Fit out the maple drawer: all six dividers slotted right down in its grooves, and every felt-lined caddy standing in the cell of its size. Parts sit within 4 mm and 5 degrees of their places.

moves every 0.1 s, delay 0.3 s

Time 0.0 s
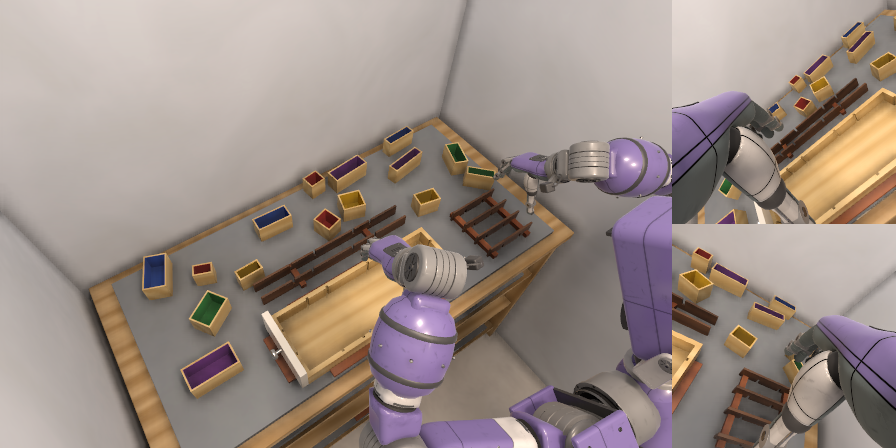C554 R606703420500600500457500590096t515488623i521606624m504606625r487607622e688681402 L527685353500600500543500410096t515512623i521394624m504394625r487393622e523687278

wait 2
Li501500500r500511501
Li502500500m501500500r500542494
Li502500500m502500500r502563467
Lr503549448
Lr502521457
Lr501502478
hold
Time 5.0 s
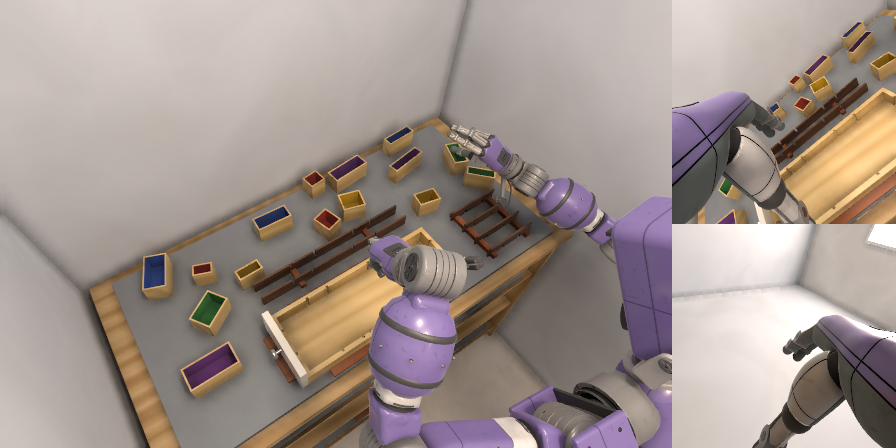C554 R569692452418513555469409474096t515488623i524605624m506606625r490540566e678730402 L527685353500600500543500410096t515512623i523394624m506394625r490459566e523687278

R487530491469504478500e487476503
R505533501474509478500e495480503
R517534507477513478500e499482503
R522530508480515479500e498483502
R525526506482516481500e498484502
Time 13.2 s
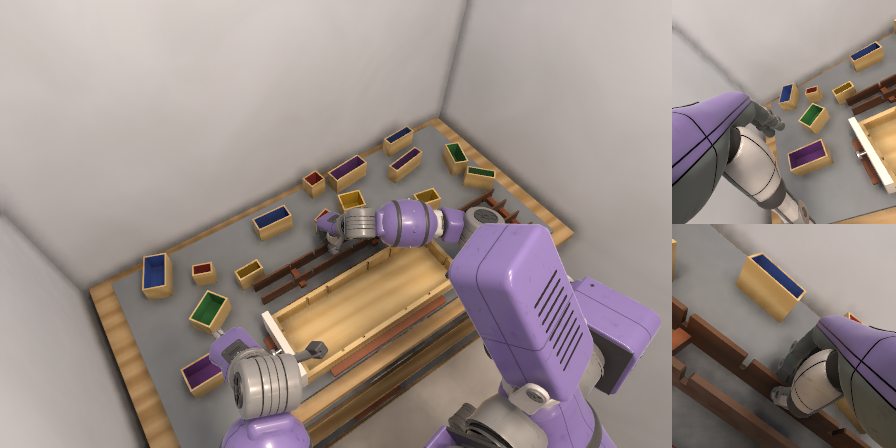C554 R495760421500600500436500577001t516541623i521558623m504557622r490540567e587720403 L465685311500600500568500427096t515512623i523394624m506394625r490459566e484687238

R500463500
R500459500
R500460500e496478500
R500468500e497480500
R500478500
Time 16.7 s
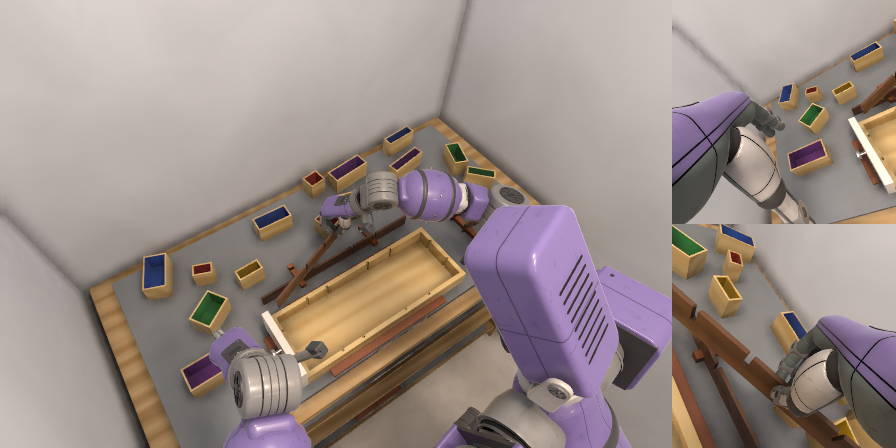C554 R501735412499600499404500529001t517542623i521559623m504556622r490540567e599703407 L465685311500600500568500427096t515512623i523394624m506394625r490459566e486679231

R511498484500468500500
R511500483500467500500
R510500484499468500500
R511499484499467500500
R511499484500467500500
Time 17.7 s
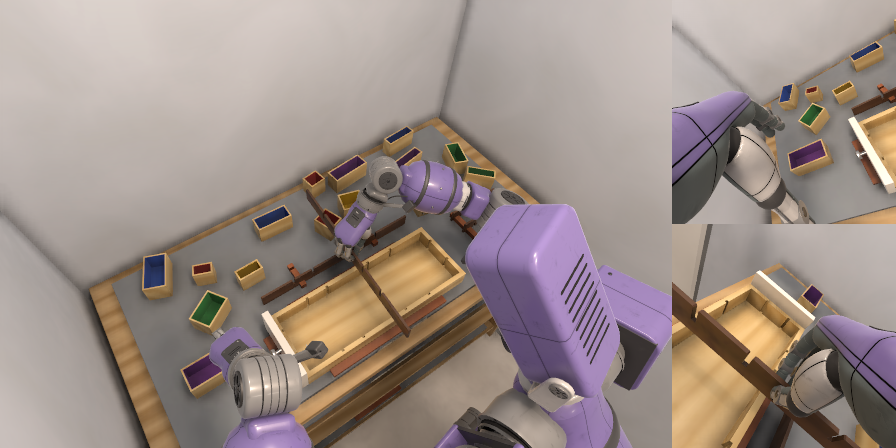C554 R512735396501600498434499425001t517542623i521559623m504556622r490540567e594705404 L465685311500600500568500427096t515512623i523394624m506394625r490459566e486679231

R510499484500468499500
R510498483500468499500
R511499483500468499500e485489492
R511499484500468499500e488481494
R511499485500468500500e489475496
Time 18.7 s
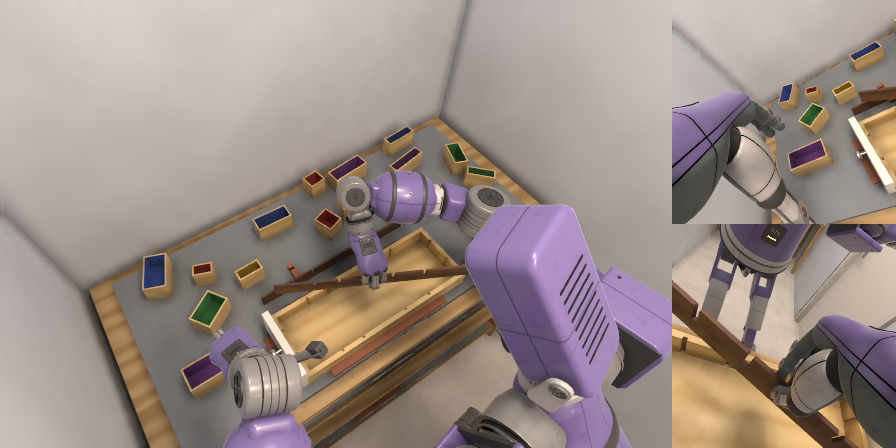C554 R523734379502600501541500409001t517542623i521559623m504556622r490540567e579692398 L465685311500600500568500427096t515512623i523394624m506394625r490459566e486679231

R503507495500491500500e496494497
R502506498
hold
hold
hold
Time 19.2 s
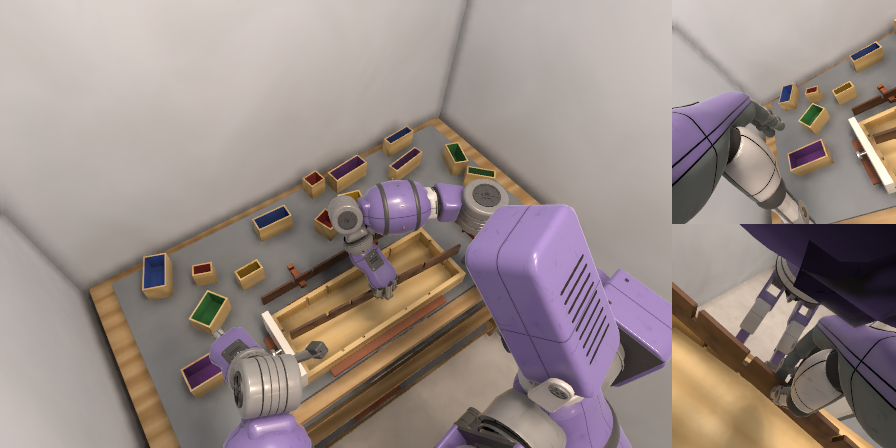C554 R526737375502600502566500425001t517542623i521559623m504556622r490540567e577687396 L465685311500600500568500427096t515512623i523394624m506394625r490459566e486679231

R499503501499498500500 L504507506500501500500t500495501i500509501m500506500
R499506501498496500500 L508515513500502500500t500489501i500514501m500511500
R499508501498495500500 L513527523500503500500t500489501i501513500m500512500
R499508501499496500500 L517536531500503500500t500488500i501511500m500512500
R499510501 L522545538500504500500t500488500i500512500m500512500
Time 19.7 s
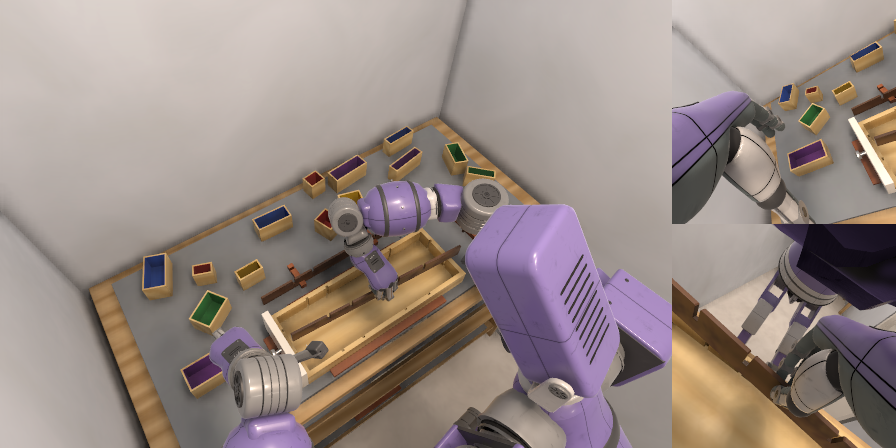C554 R526738375502600501568499426001t517542623i521559623m504556622r490540567e577688396 L466686312500600500568500426094t515509624i523401625m506398625r490459566e486680232

R500513501 L523548541500505500500t500488500i500513500m500512500
R500515500 L525551542500506500500t500488500i500512500m500512500
R500514500 L525551543501506500500t500489500i500512500m500512500e489503529
R500509500500500501500 L525554542501505500500t500490500i500505500m500512500e488507533
L522552538501504500500t500490500i500505500m500505500e489510534
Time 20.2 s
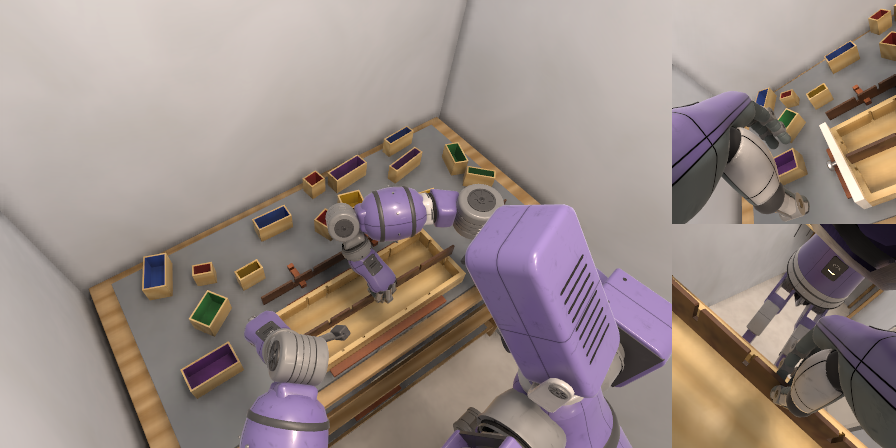C554 R526743375502600500571498429001t517542623i521559623m504556622r490540567e576692395 L475707329500600499562500422054t515489624i524422625m506418625r490459566e482682240

R500500500e501498501 L516551527500503500500t500497500m500505500
L509547516500502500500t500497500
L503537506i500502500m500502500
L501529502t500492498i499504499m500503498r500500498
L500521500t500498500i500501500m500501500r500501500
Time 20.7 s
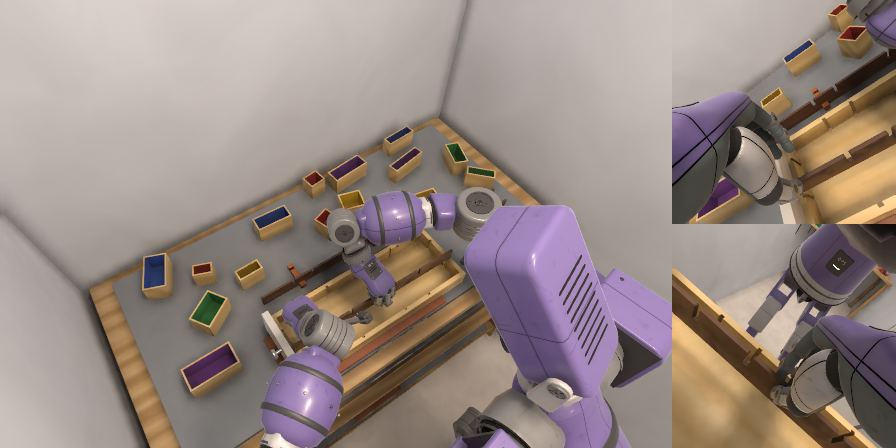C554 R526747375501600499571499429001t517542623i521559623m504556622r490540567e576692395 L486733347500600499556500417030t515477624i524432625m506431625r490459566e477687255

L499517500i500499500
L499509500r500500501
L500503500
hold
hold
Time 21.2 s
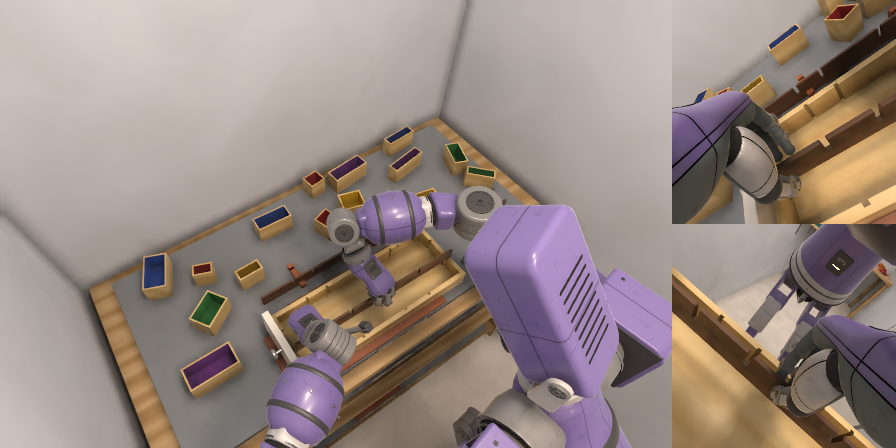C554 R526747375501600499571499429001t517542623i521559623m504556622r490540567e576692395 L487746348500600500556500417025t515473624i524434625m506433625r490460566e477692256

Lt501492500i498503500m498504501
Lt501487498i498507498m498507497
Lt501487497i499507498m499507497
Lt502486497i500507498m500507497
Lt502489497i499507497m500507496
Lt502489497i499507498m500507497
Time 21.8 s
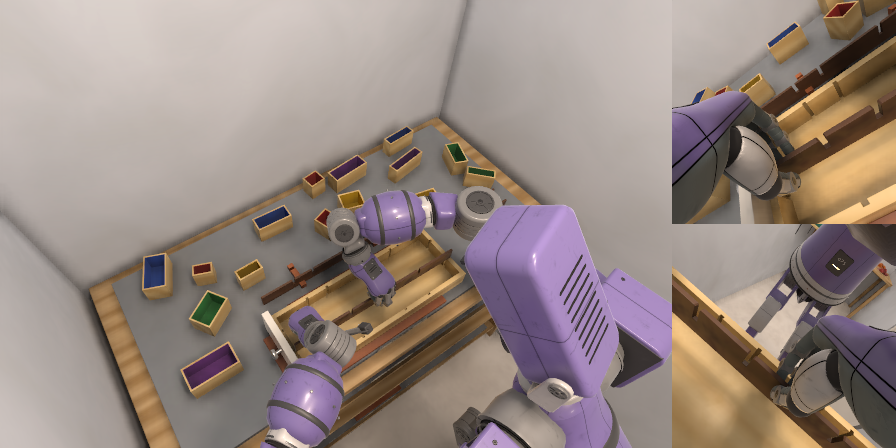C554 R526747375501600500571499429001t517542623i521559623m504556622r490540567e576692395 L487747348500600500556500417011t516464624i522438624m504439624r490460566e477692256

Lt502486495i499507497
hold
Lt502486494i500507497
hold
hold
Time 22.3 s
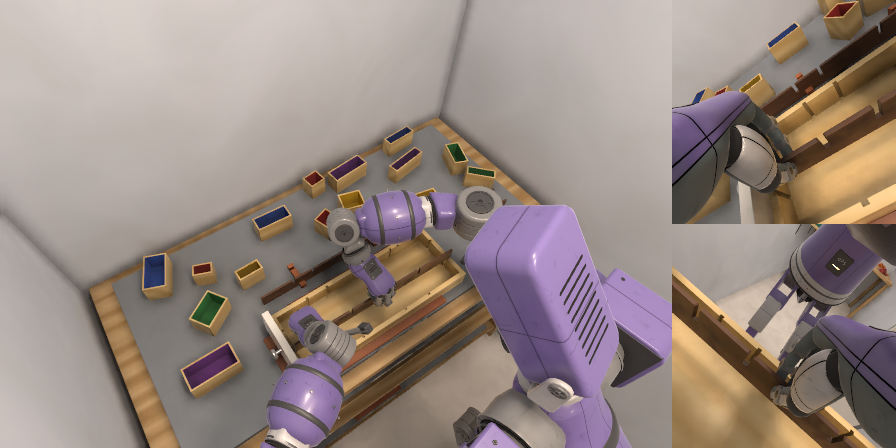C554 R526747375501600500571499429001t517542623i521559623m504556622r490540567e576692395 L487746348500600500556500417001t517458623i522442623m504441623r490460566e477692256

R500501500 L500501499
R501502499499499499500 L501503498
R501504498 L502504497500499499500
R501504498 L502505497
R501504499500499500500 L501504498
R501504500 L501504499
R500504500 L500503500
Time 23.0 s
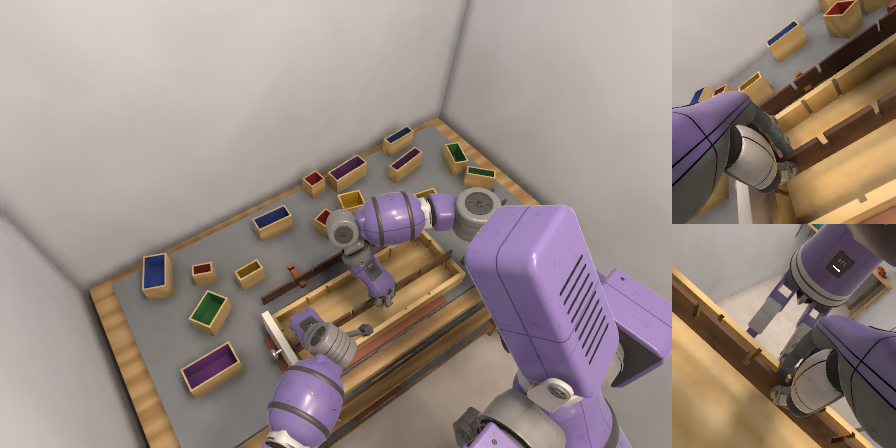C554 R526748375502600499571497430001t517542623i521559623m504556622r490540567e576693395 L487748347501600500557499418001t517458623i522442623m504441623r490460566e477693255

R500503501 L500503500499500500500
R499502502 L499501502
R498502503 L498501502
R498502503 L498501503500499500500
R498502503 L498502503
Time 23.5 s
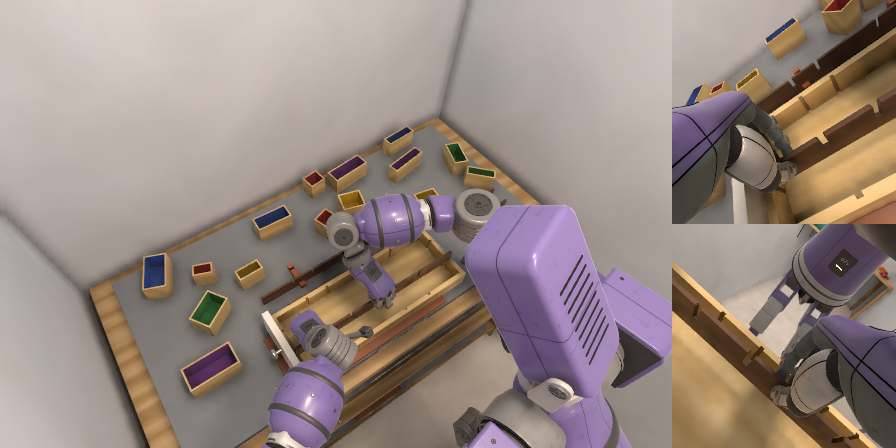C554 R526749375502600499572498431001t517542623i521559623m504556622r490540567e576694395 L488749347501600499556499417001t517458622i522442623m504441623r490460566e477693255

R498503504500499500500 L498502503
R498503503
R500503500 L500502500
R501504498 L501503498
R502503497 L501504497
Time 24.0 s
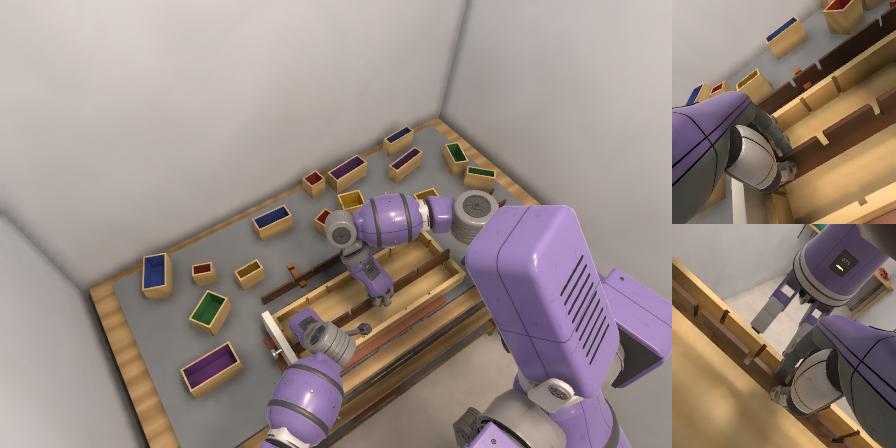C554 R525749376502600498573497431001t517541623i521559623m504555622r490540567e575694394 L487749349501600499557499418001t517457622i522441623m504441623r490460566e477694257

R502504497 L501505497
R501505498500501500500 L501506499
R500506499 L500506500
R500506500 L500506500
R500506500 L500506500
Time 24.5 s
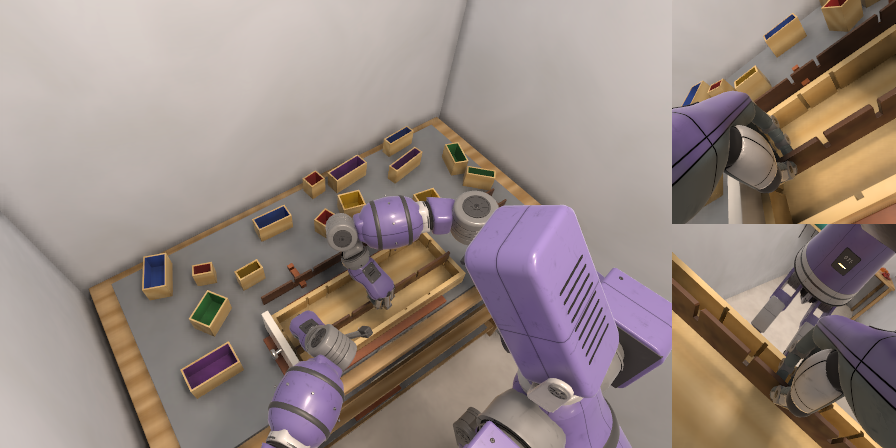C554 R526752375502600499572497431001t517541623i521559623m504555622r490540567e575696394 L487752348501600499557499418001t517458622i522442623m504441623r490460566e477695256

R500506500 L500506500
R500506500 L500506500
R500506499 L500506500
R500506499 L500506500
R500505500 L500506500
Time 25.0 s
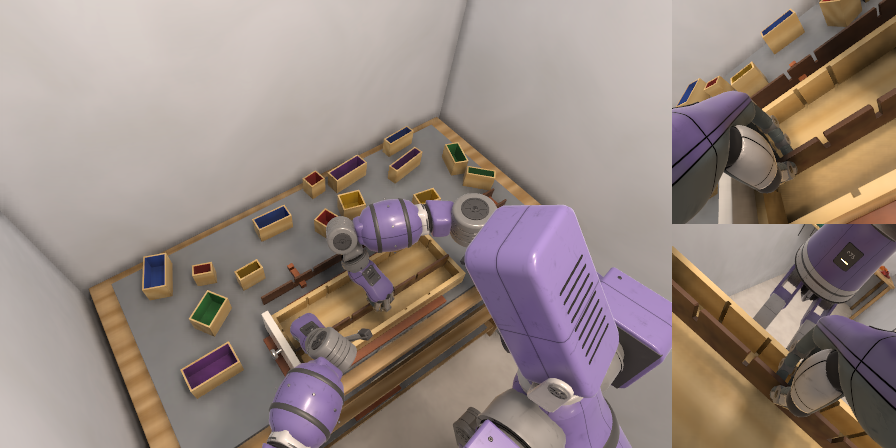C554 R526755375502600499572497431001t517542623i521559623m504555622r490540567e575697394 L487755348501600499557499418001t517458622i522442623m504441623r490460566e477696256

R501506500 L500506500
R501506500 L500506500
R500506500 L500506500
R500506500 L500506500
R500505499e499499499 L500506500
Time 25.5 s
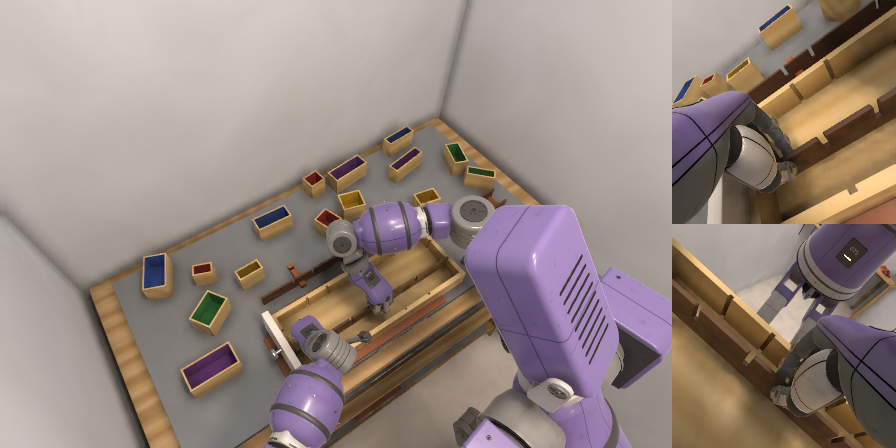C554 R526758375502600499572497431001t517542623i521559623m504555622r490540567e575699394 L487758348501600499557499418001t517458622i522442623m504441623r490460566e477698256

R500503500
R500502500
hold
hold
Lt499507501i499497500m500496500
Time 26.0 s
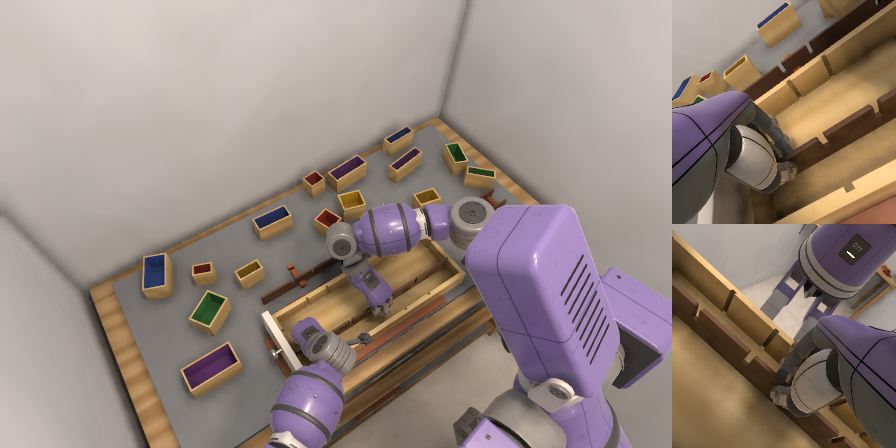C554 R526760375502600499572497431001t517542623i521559623m504555622r490540567e575699394 L487760348500600499557499418001t517458622i522442623m504442623r490460566e477698257

Lt500507500m501496500
Li499497500
Lt499508500i500497500m500496500
Lt498506501i500495501m500496501
Li500499501m500498502
Lt499502501i500502500m500500501
Li500503500m500501501
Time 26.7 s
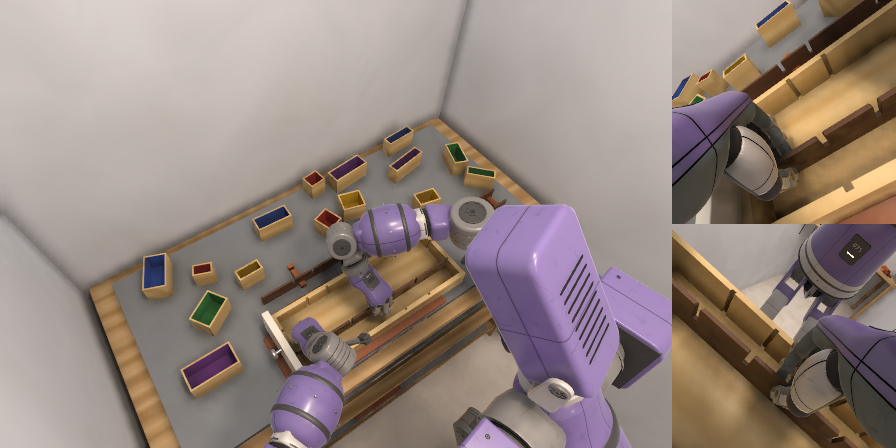C554 R526760375502600498572497431000t517542623i521559623m504555622r490540567e575699394 L487760348501600499557499418015t516467623i521438623m504436623r490460566e477698257

hold
Li500501501m500500501
hold
Li500500501
Rt499496500i500503500m500504500 Li500498501
Rt499495500i499503500
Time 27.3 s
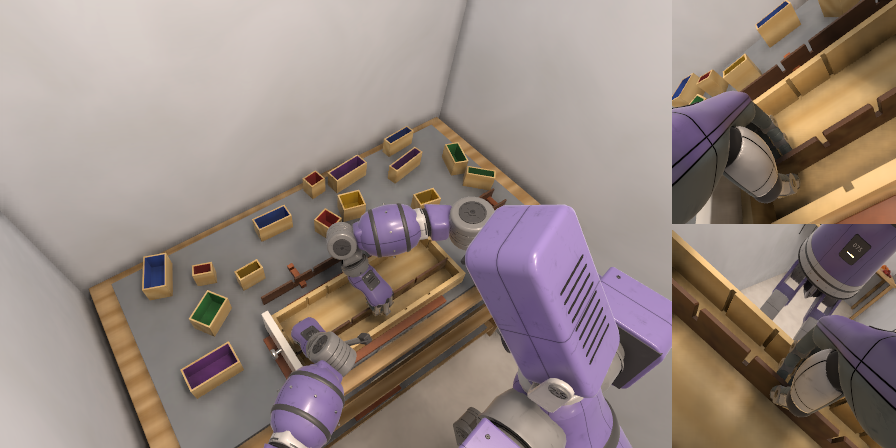C554 R526760375502600498572497431000t517542623i521559623m504555622r490540567e575699394 L487760348501600499557499418018t515471624i521439624m504435625r490460566e477698257

Rt500496499i499503500m501504500
Rt500494499i499503499m500504499
Rt498493501i500505501m500504502
Ri501503501m500501502
Rt498496502i501499501m500499501
Rm500499501
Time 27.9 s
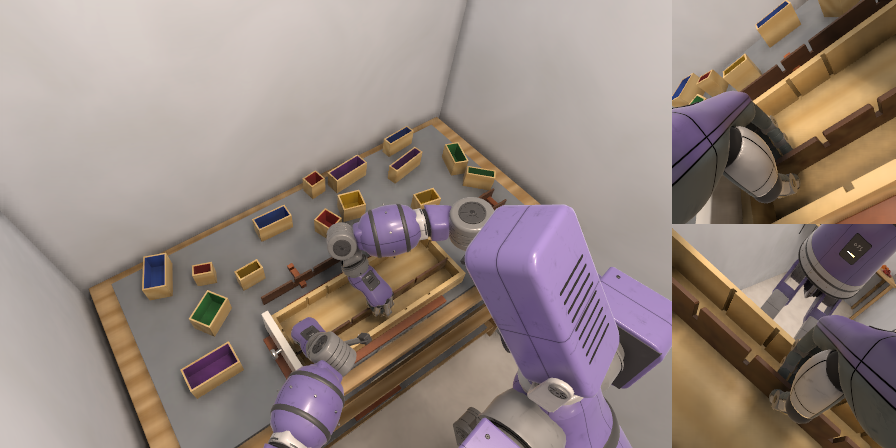C554 R526760375502600498572497431012t517535622i520563623m504561621r490540567e575700394 L487760348501600499557499418019t515471624i521437625m504435625r490460566e477698257

hold
Ri500500501
Rm500501501
Ri500501501
Rm500500501
R500499500i503500500m502502500 L500499500t500501500i502499500m502500500
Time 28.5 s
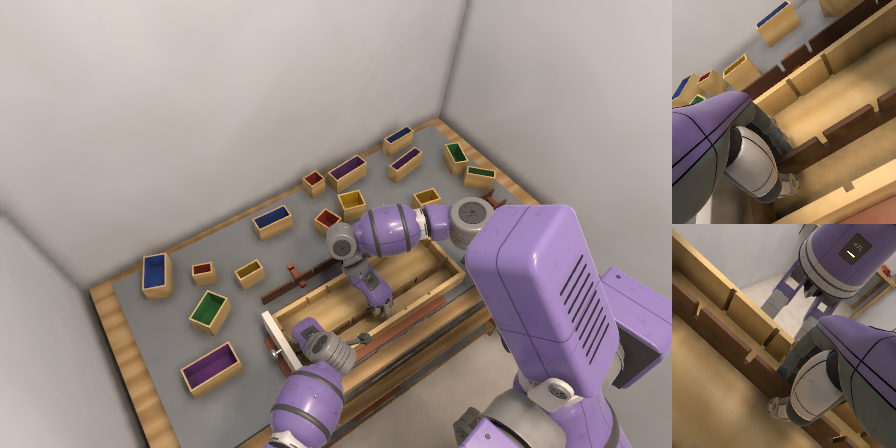C554 R526760375502600499572497431019t515530624i521564625m504562625r490540567e575700394 L487760348501600499557499418019t515471624i521437625m504435625r490460566e477698257

R500492500m502502500 L500492500t500500501
R500482500 L499482501
R501469502500503500500 L497470504e499484501
R502460506500509500500 L492462512
R503463515500522500500 L481468530500501500500
R505474523500535500500e529487521 L470480548
R506487529500544500500e539492525 L463495558501501500500
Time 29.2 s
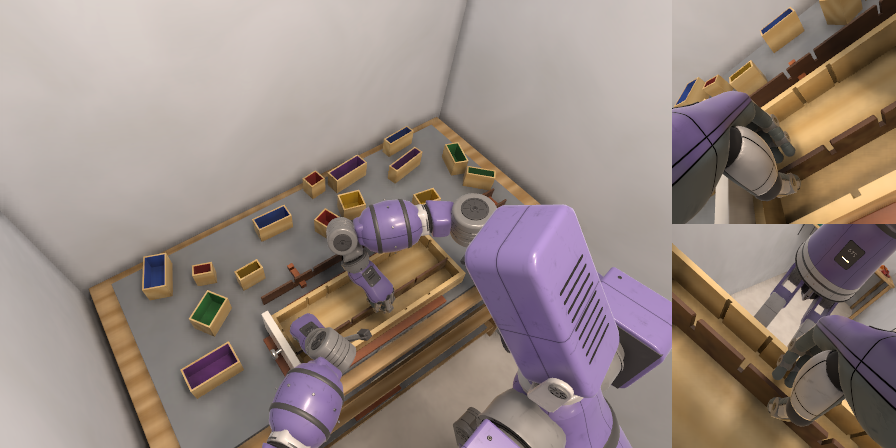C554 R526751376502600499570498429020t515530624i524564625m506564625r490540567e577694396 L486751349500600499557499418020t515471625i523436625m506435625r490460566e477693257

R507497530500546500500e544498524 L463506560
R507503530500547500500e547503522 L466514554501501501500
R506504530500546500500e548501518 L471514545
R507504531500547500500e550500515 L479516531
R507503530501547500500e548499512 L488514518
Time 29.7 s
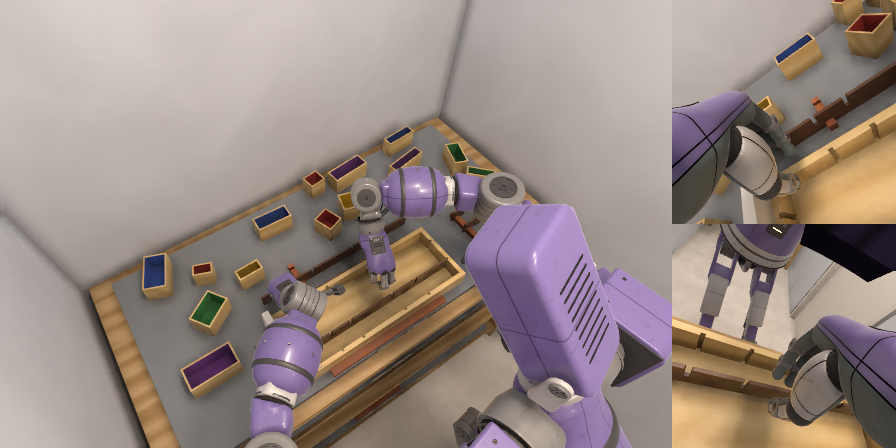C554 R529742388501600498510498401020t515530624i524564625m506564625r490540567e596691407 L471746374501600499556499417020t515471625i523436625m506435625r490460566e477693281

R507504529501546500500e547497508 L495510508
R507505529500546500500e543495505
R506502531501547501500e541490502
R507504530500548500500e536489500
R506504529500546500500e527488499
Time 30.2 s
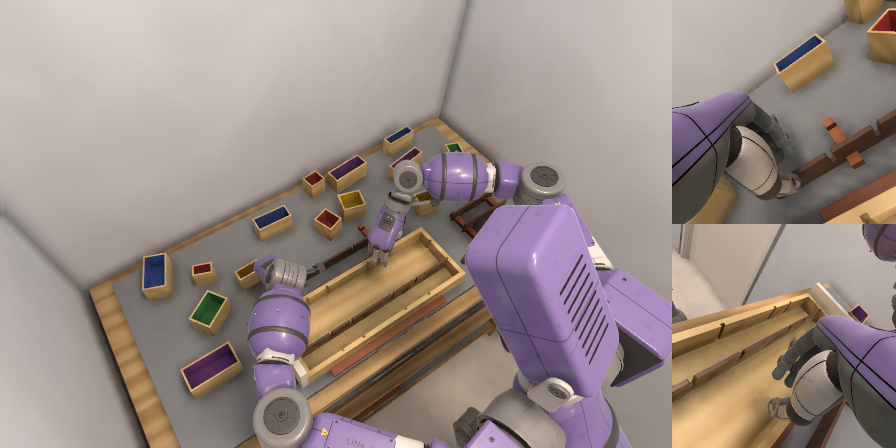C554 R532744403500600499434499425020t515530624i524564625m506564625r490540567e620690412 L463752386500600500555500417020t515471625i523436625m506435625r490460566e479696290

R506505530500547500500e521486499 Le500499500
R506503530501547500500
R506502530501548500500
R507505530500548499500 L500502499
R506505530500547500500
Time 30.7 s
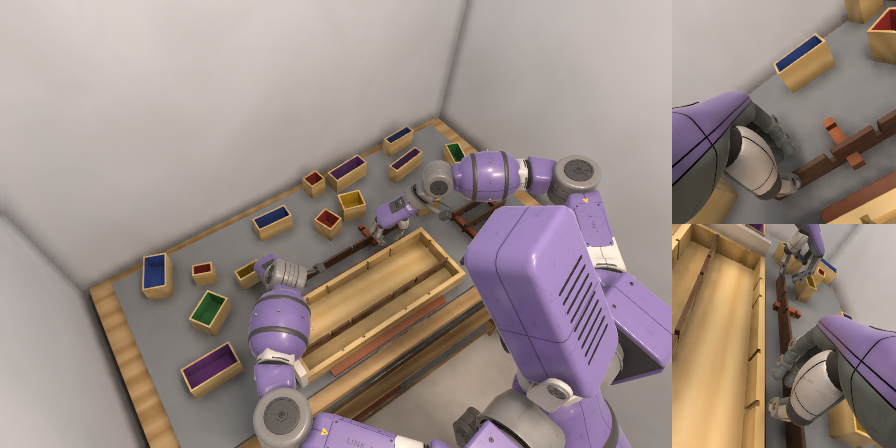C554 R536746419500600500400500499020t515530624i524564625m506564625r490540567e633683411 L463752386500600500555500417020t515471625i523436625m506435625r490460566e479695290

R505506527501542500500e486499501
R504508524501536499500e483499501
R503510518501526499500e484501501
R502512511500517499500
R501507504500508500500
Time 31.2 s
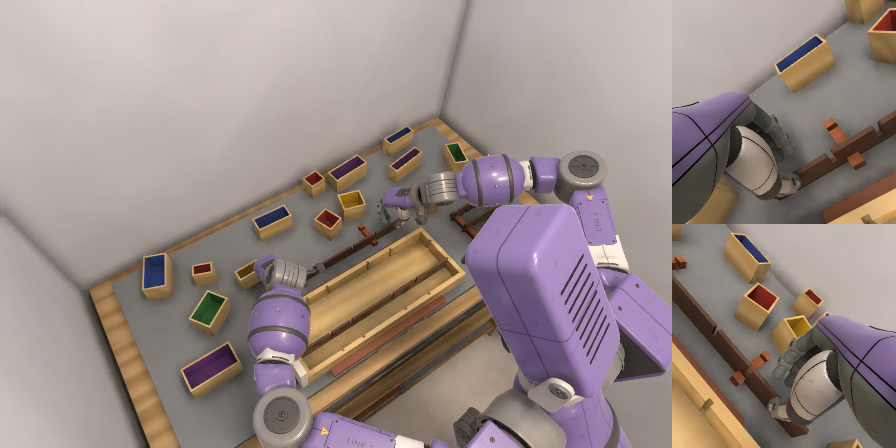C554 R539748433499600500428500569020t515530624i524564625m506564625r490540567e629681411 L463752386500600500555500417020t515471625i523436625m506435625r490460566e479695290

hold
R500500500
hold
R500501500 L500501500
R500504500 L500504500
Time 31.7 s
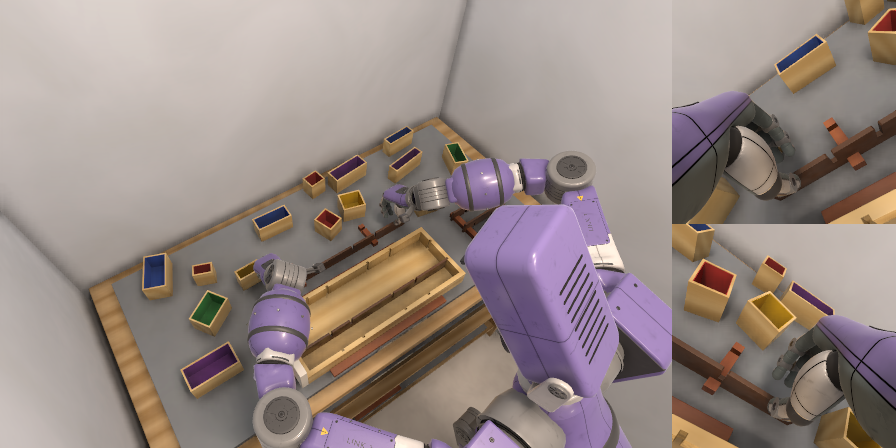C554 R540752437500600500444500583020t515530624i524564625m506564625r490540567e627682412 L463752386500600500555500417020t515471625i523436625m506435625r490460566e479696290

R500508500 L500508500
R500513500501500500500 L500513500
R500517500 L500517500
R500518499 L500517500
R500514500 L500514500
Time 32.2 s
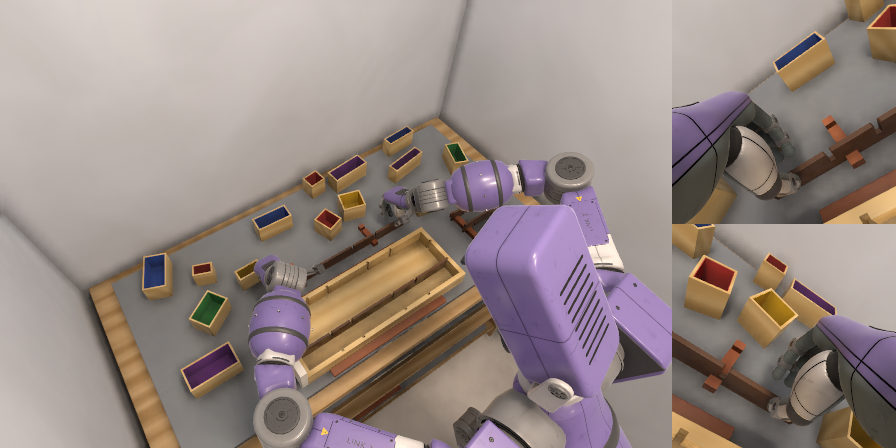C554 R540755438500600500444500583020t515530624i524564625m506564625r490540567e626684412 L463755386500600500556500417020t515471625i523436625m506435625r490460566e479697290

R500508500 L500508500
hold
hold
hold
Lt502487497i498506498m498506498
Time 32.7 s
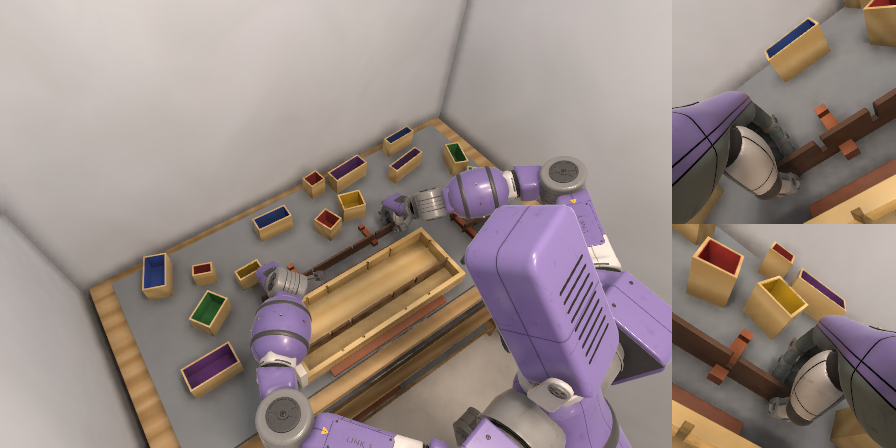C554 R540760437500600501444500583020t515530624i524564625m506564625r490540567e625687412 L463760386500600500555500417020t515471625i523436625m506435625r490460566e480700291

Lt502485496i498507498m498507497
Lt502486497i499507498m499507497
Lt502488496i500507497m500507496
Lt502487495i500507497m500507496
Lt502484494
hold
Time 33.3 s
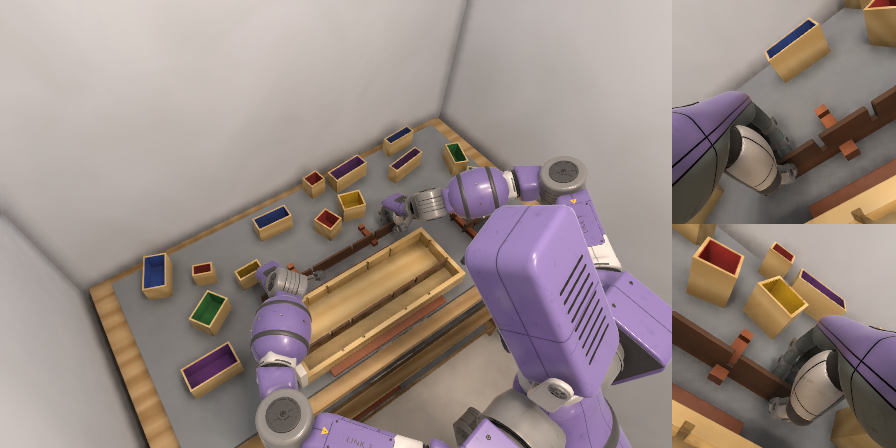C554 R540760437500600501444500583020t515530624i524564625m506564625r490540567e625687412 L463760386500600500555500417002t516459623i522442623m504442622r490460566e480700291

hold
hold
Rt501508499i498494498m499493497 Lm500506497
Rt502512498i498493498
Rt502512498i498493498m499493497
Rt502512497i499493498m499493497
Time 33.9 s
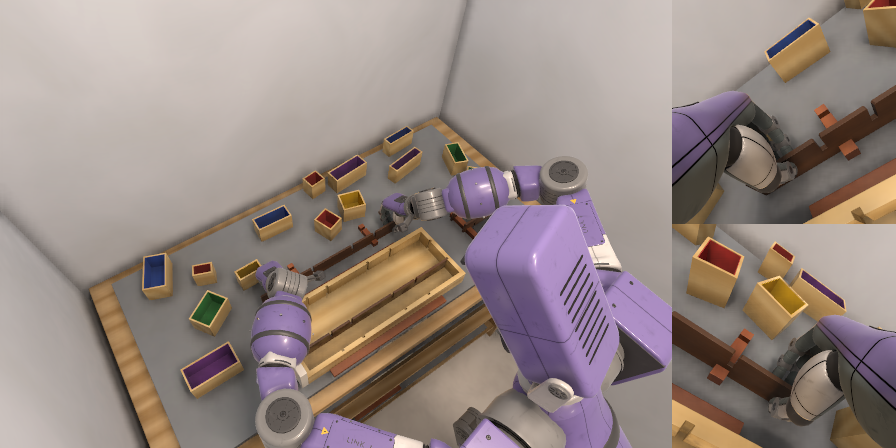C554 R540760437500600501444500583016t515531624i523563625m506563624r490540567e625687412 L463760386500600500555500417001t517458623i522442623m504442622r490460566e480700291

Rt502513495i499493497m499493496
Rt502515494i499493497
Rm500493496
hold
hold
R500493501 L499493501
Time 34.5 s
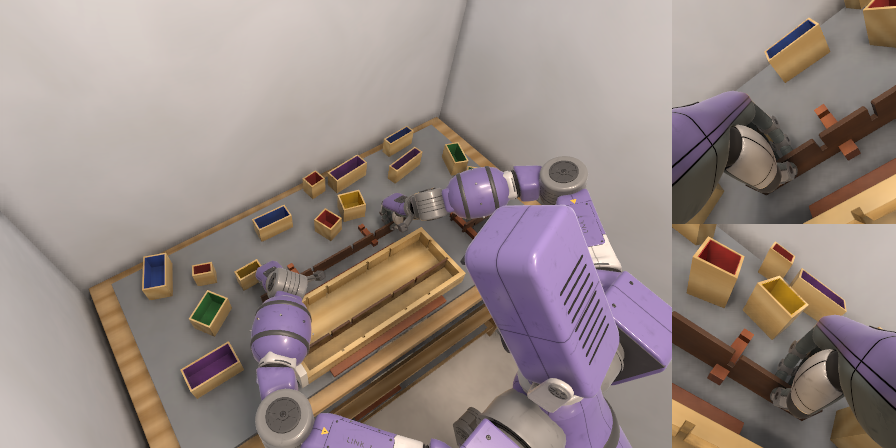C554 R540760437500600501444500583001t516541623i521557623m503557622r490540567e625687412 L463760386500600500555500417001t516458623i522442623m504442622r490460566e480700291

R500484500 L499484501
R501473499e504485499 L500473500e498484498
R502467497e506482498 L502467496
R506461490 L507461489
R512457482 L513457482
R520463471 L520464472
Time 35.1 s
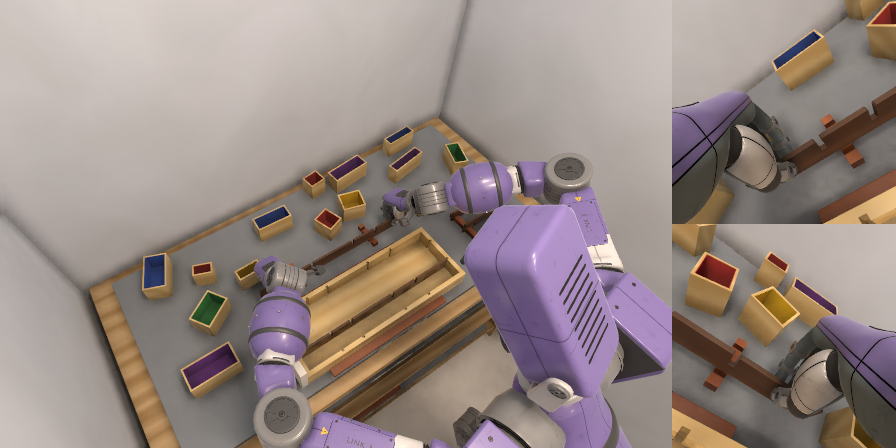C554 R540751437500600501444499583001t516540623i521557623m503557621r490540567e627682412 L463751385500600500555500417001t517458623i522442623m504442622r490460566e479695290

R524470465e524486494 L525470465
R526488461 L527488461
R526506462 L526505462
R518521473 L519521473e499506478
R510529486 L510529486e500508490
